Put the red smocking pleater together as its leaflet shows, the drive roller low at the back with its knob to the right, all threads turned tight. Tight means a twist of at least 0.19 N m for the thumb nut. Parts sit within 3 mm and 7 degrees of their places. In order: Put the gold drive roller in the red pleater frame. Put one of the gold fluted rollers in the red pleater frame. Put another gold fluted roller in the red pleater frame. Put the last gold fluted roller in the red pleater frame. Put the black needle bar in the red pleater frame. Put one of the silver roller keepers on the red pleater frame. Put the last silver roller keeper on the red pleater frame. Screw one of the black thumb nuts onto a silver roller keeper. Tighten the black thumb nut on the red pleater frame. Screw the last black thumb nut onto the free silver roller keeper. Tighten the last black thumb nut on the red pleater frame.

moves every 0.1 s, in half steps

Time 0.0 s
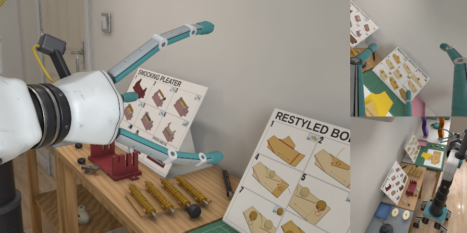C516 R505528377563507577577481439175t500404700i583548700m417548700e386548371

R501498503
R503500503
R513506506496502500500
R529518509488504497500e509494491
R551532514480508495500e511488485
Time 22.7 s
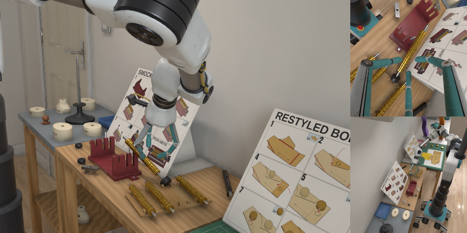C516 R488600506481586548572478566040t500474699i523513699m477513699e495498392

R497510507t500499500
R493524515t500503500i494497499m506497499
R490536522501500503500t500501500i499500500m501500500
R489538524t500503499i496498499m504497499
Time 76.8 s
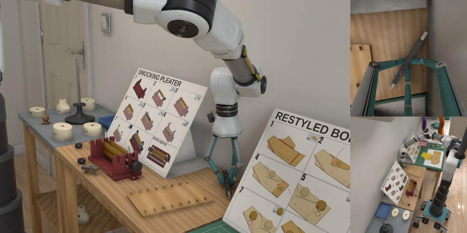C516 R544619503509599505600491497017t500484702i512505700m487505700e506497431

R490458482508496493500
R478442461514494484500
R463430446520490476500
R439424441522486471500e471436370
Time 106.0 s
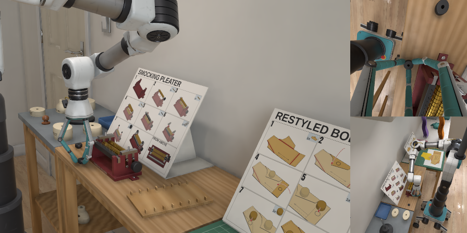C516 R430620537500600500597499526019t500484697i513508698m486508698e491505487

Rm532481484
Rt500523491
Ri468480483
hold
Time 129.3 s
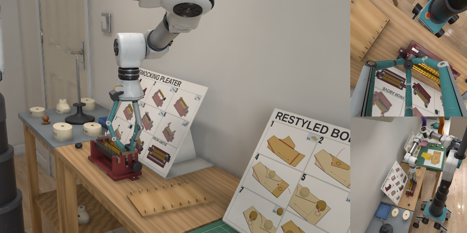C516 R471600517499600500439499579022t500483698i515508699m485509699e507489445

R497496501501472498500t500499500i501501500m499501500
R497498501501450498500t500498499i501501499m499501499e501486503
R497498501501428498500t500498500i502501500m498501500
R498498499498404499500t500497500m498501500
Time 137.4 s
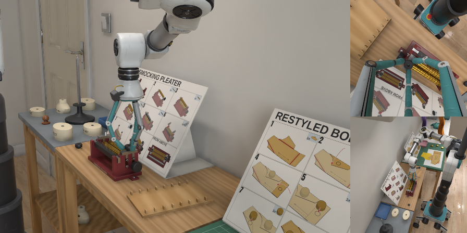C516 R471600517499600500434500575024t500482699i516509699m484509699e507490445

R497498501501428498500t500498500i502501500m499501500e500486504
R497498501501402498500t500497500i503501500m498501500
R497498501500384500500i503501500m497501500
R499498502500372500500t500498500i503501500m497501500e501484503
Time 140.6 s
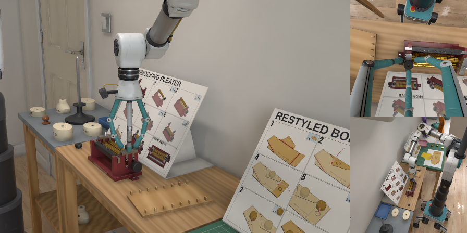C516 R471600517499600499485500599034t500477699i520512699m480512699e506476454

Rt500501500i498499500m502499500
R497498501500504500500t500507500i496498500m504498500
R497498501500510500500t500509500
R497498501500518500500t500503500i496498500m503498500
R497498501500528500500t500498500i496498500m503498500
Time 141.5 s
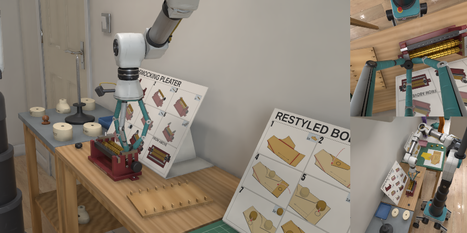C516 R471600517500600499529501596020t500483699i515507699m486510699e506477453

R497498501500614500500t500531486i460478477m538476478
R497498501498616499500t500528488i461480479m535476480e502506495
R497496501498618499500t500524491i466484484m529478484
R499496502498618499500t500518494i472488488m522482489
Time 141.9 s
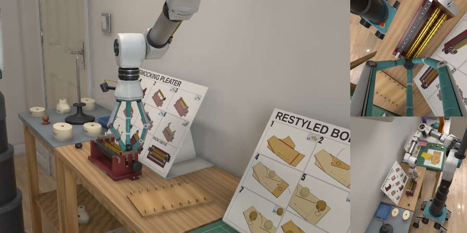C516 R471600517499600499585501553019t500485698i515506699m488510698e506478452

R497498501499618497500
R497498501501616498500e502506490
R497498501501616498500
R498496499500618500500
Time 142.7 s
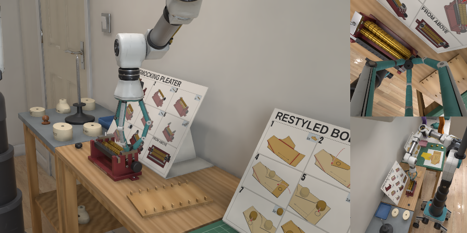C516 R471600517499600499561500421019t500484698i514507699m487509699e507482450

R497496501500616500500t500519493i472488488m524483488
R498496499500614500500t500520493i471487487m525483488
R498496499498598499500e501510487
R497496501498580499500m526483487
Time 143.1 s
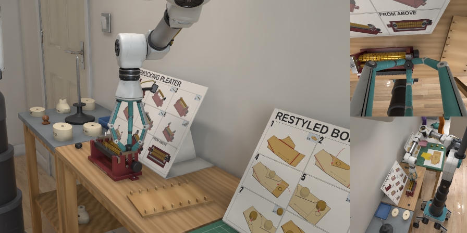C516 R471600517499600500496499400019t500484698i514507699m486509699e507484448

R497496501498566499500t500522492i470486486m528482486
R496496500501562498500t500520493i472487487m526483487
R496496500501560498500e501500494
R497496501498560499500
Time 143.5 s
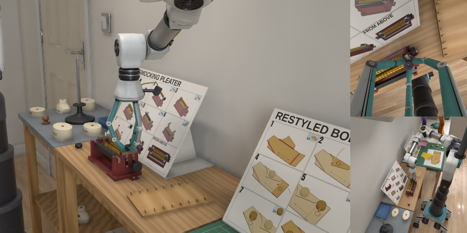C516 R471600517499600500457500410019t500484698i514508699m487509699e507485447

R497496501498560499500
R497496501500560500500
R497496501500560500500
R497496501500562500500
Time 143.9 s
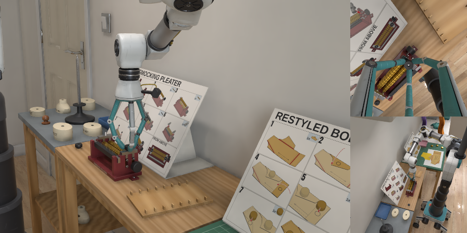C516 R471600517499600500427499432019t500484698i514507699m487510699e507487447

R497496501498562499500
R497496501498562499500t500523492i467486485m529480485e500504496
R497496501500560500500t500526490i463484482m532477483
R497496501500560500500t500529488i459483479m536475480
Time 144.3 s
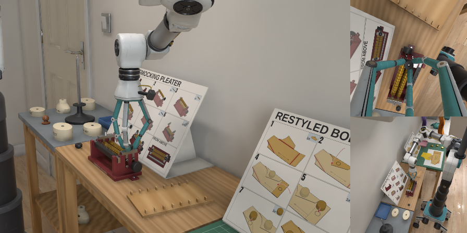C516 R471600517499600499407499465019t500484698i515506699m488511699e507488446

R496496500500560500500m534474480
R496496500498562499500i459485479
R495496502501562498500t500527489i459487480m532471480
R497496503501560498500i459490481m531469480e500502496
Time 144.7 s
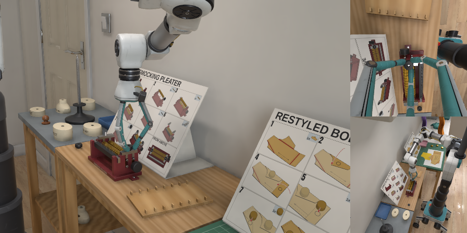C516 R471600516499600500400499502018t500485697i515502698m491514698e507490445

R497496503500560500500i458492481m529467481
R497496503498560499500i457495481m527465481
R497496503498562499500i456496481m525463481
R497496503500560500500i456498481m524462481
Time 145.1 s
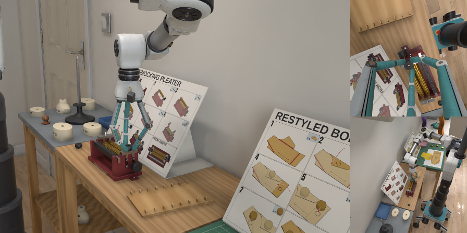C516 R471600516500600499408500538018t500485697i515501698m492515698e507491445

R497496503500548500500
R497496503500534500500t501526490i456500482m522461482
R498496504500524500500t501526490i456501482m522459481
R501496507501522498500t501526490i461505484m522458481
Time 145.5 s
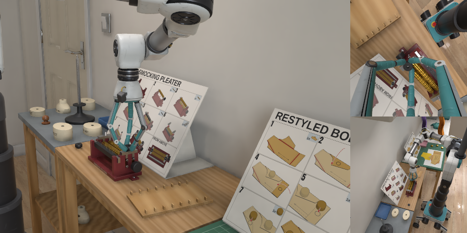C516 R470600516499600499420500560016t500485697i511499697m491515698e507493444

R503496508501522498500t501525490i462508485m520457481
R503494508501524498500t501524491i463509486m519457482e500498496
R503494508501534498500t501523491i464509487m518457483
R503496508501544498500t501523491i465508487m517458483
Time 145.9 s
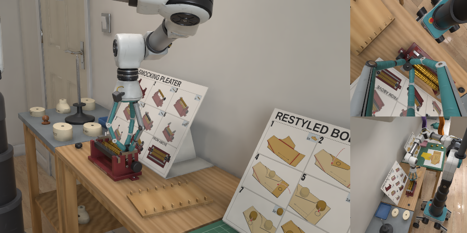C516 R470600516499600499430500572017t500485698i510505698m492515698e507493444

R506496507501536498500t501525491m517458483
R499498502500494500500t501525490i465503486
hold
Rt501524491i469504488
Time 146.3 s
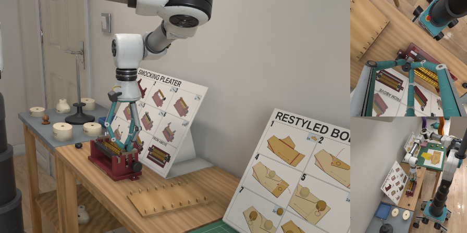C516 R469600516499600499434500576019t500485697i495515694m490513698e507494443

Rt501525491i488475490m519463484
hold
Rt501520493i489487493m520477489
R513500501501496498500t500508497i496496498m506492497
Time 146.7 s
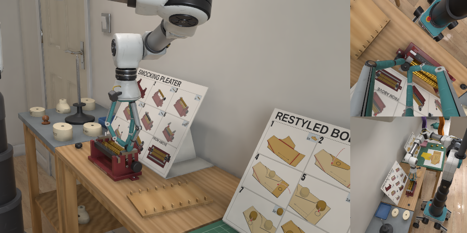C516 R469600516498600499433500575019t500482698i494513694m488511699e507494443

R514498502501494498500t500501499i499503500m500501500
R516498503501490498500t500500499i500502500m499501500
R515498505501486498500t500499500i500501500m498500500
R507498503500476500500t500498500i501500499m499500499
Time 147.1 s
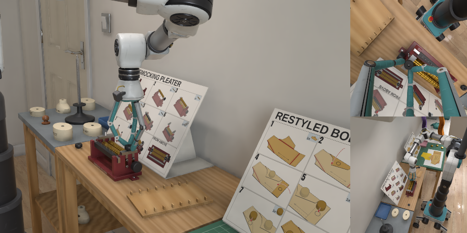C516 R471600517499600500430500571025t500482698i495518694m487514699e507493443

R504498502500466500500t500494501i508499501m495501500
R502498501500448500500i517503503m495500500e501488503
R500498500500434500500t500497501i525496505m495499501
R498498499501424498500i526495505
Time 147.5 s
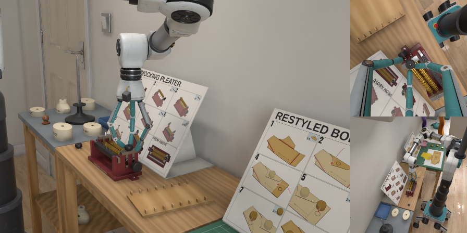C516 R472600517499600499412499548034t500476699i512520697m481514699e507492444

R497498501503420499500i517493503m498499501
R497498501502418501500i502496501m499499500
R497498501502420501500i495498500e501484503
R497498501501420498500
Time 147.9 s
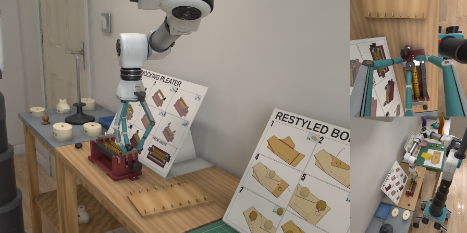C516 R472600517499600500400499500037t500476699i524513700m479512700e507490444

R497498501502424496500t500499500
R497498501502448496500
R497498501501474498500
hold
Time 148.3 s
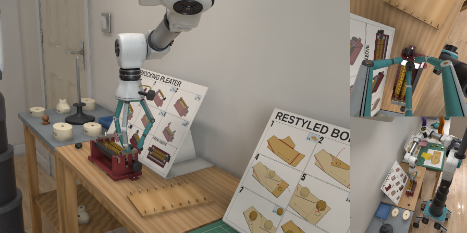C516 R472600517500600501406501465036t500475699i522513700m479512699e507488445

hold
hold
R496498500t500504501i494497500m505497500
R494498499t500510501i490494500m509495500
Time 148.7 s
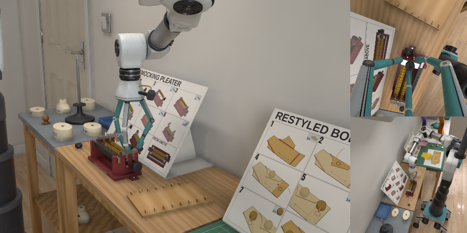C516 R472600517500600501407501464031t500478700i518511700m482511700e507488445

Rt500504499i494496498m506496498
Rt500512494i483490492m518489492
Rt500521490i470483484m532482484
R499498502500502500500t500526488i461479479m541478478
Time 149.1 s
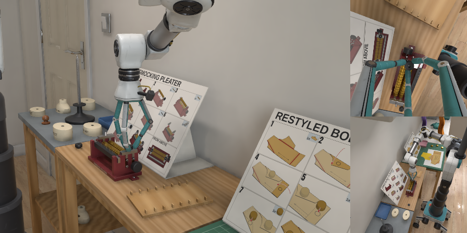C516 R472600517500600501407500464019t500487696i514507698m483507699e507488445

Rt500521491i465482482m538481481
R497496501500506500500i465482482m539481480
R497496501500512500500t500521492i464482481m540481480
R497496501500520500500i463481481m541480479
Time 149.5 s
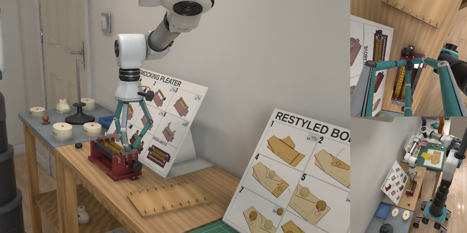C516 R472600517500600501405500469018t500487696i514506698m484508698e507488445

R497496501500526500500t500522491i462482480m541479478
R497496501501530498500t500523491i460482479m542478477
R497496501501530498500
R497496501500530500500t500524490i457484477m541475476
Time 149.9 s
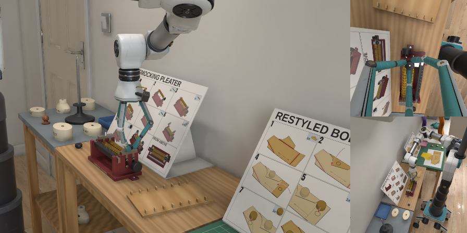C516 R472600517500600501401500487018t500488696i516503698m486510698e507489444

R497496501500520500500
Ri455487477m539472476
hold
Ri454489477m538471476
Ri453490477m538470476
hold
Ri453491477m538470476
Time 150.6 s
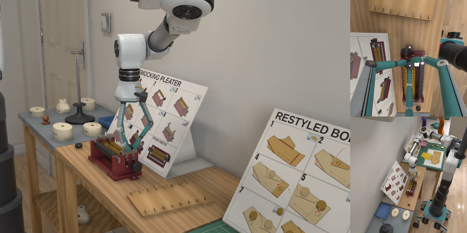C516 R472600517500600501400500493018t500488695i516503698m486510698e507490444

R497494501
R497492501i452492477m538469476
hold
Rt500523491i452493477m538468475
hold
Ri451494477m539467475
hold
R497494501500504500500
R497494501500508500500i451495477m538467475
R497494501500512500500
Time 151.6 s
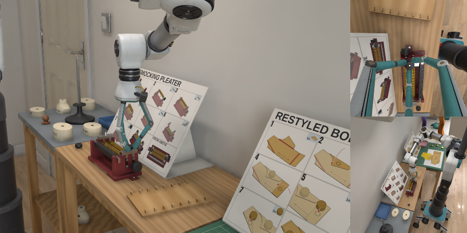C516 R472600517500600501400500494018t500488696i515504698m485510698e507490444

R497494501500514500500
R497494501498512499500t501522491i450496476m538466474
Rt501522491i450497476
Rt501522491i450498476m536465475
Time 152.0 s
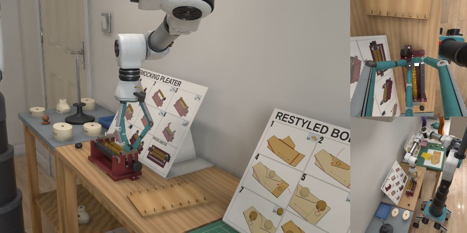C516 R472600517500600500400500500018t500488696i515504698m485510698e507490444

hold
hold
R497494503501498498500t500511496i473497490m520483490
R497494503501494498500t500499500i500500501m501500500
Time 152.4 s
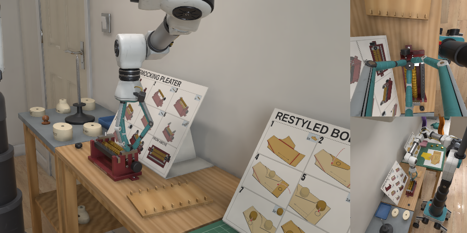C516 R472600517500600500400500500018t500487696i515504698m485510698e507490444

R497494501500488500500i501500500m499500500
R497494501500482500500t500499500i501501500m498500500e501488498
R497494501500472500500t500499500i500502499m498500500
R497494501500458500500t500498500i501502499m498501500
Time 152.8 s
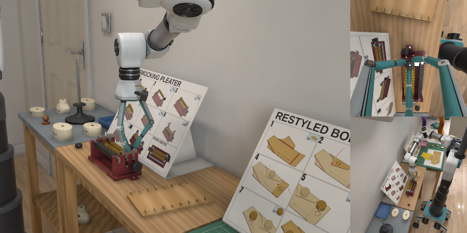C516 R472599517500600501401500489024t500485696i518505698m483511699e507488445

R496496500500428500500t500497500i502502499m498501500
R498494499500398500500t500498500
R498494499501378498500t500496501i503503501m498501500e500478504
R497494501501370498500t500494502i502505501m497501500
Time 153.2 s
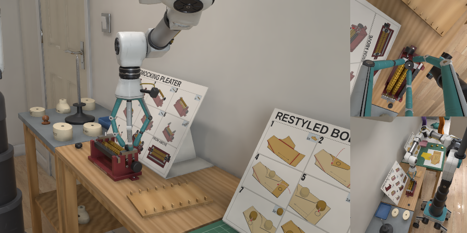C516 R472599517500600501422500438029t500482696i521507698m481513699e507486445

R497494501501368498500t500494503i502505502
R497494501500370500500t500495502m498500501
R498492499500370500500e499484502
R498494499500370500500i500501500e499482502
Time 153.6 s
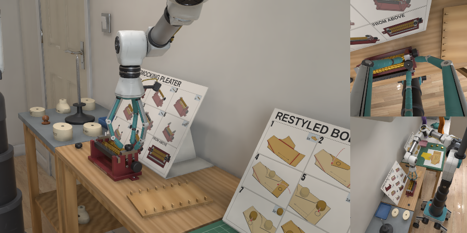C516 R472598517499600501492501400039t500475699i523512700m478513700e507483447

R497494501501368498500
R497494503501368498500
R497494501500368500500
R497492501500370500500
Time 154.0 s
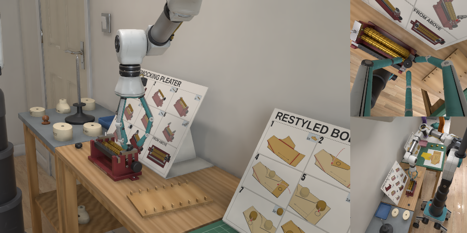C516 R472597517499600500567501426039t500474699i523513700m478513700e507480448

R498492499500370500500e500486504
R497494501501368498500
R497494501501368498500t500499501
R497492501500368500500
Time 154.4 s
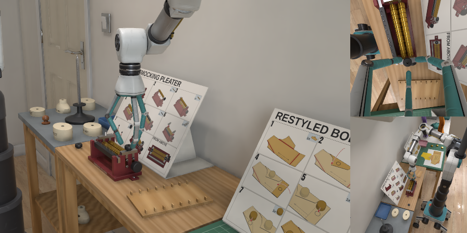C516 R472596517500600500600500499039t500474699i523513700m478513700e507478449

R497492501500370500500e499484502
R497490501501376498500
R493478506506414496500
R485464513514454493500
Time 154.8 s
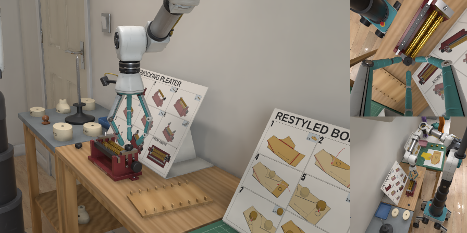C516 R472594517500600501575499566040t500473700i523513700m478513700e507475450

R467460529524482491500
R447466544533490486500
R431478561538490484500
R419490571538486484500
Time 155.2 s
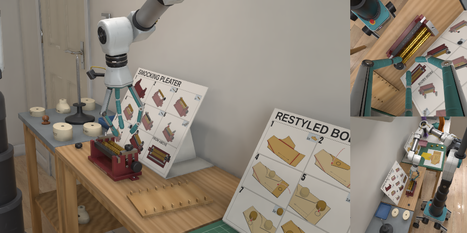C516 R465589525507598519567481572040t500473700i523513700m478513700e506472451

R412502583533484485500
R407508587529484485500
R406514591517484486500
R407518594507482490500
